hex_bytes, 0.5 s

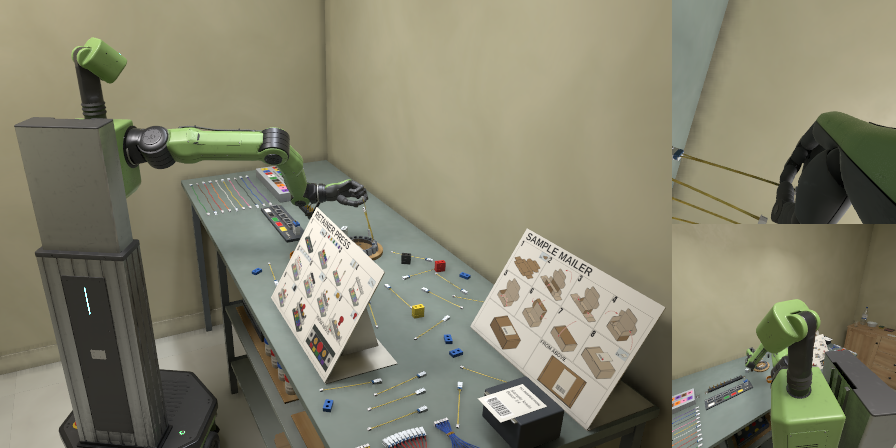R 91 745 1858, 79 15 -59, 61 -25 75, 0, tips 17 39 106, 19 52 107, 7 43 70, -10 41 62. Base. Camera 913, 0 41 91, 100 1 0

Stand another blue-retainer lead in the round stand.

81A7C981B7FC7F27FCFE8800800800800800800800800800800800800800800800
